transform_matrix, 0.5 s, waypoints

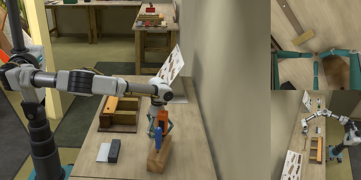R 686 -180 7, -1 0 -100, 47 -88 0, 23, tips 0 -19 168, 15 9 168, -16 9 167. Base. Camera 639 -1232 815, -5 89 -45, 100 4 -2
matrix: 0.881 0.473 -0.006 0.686 0.473 -0.881 0.000 -0.180 -0.005 -0.002 -1.000 0.007; gripper: 0.023; thumb: 0.000 -0.019 0.168; index: 0.015 0.009 0.168; middle: -0.016 0.009 0.167
base: 0.000 0.000 0.000

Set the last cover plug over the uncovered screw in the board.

matrix: 0.881 0.474 -0.001 0.686 0.474 -0.881 -0.003 -0.181 -0.003 0.002 -1.000 -0.020; index: 0.015 0.009 0.167
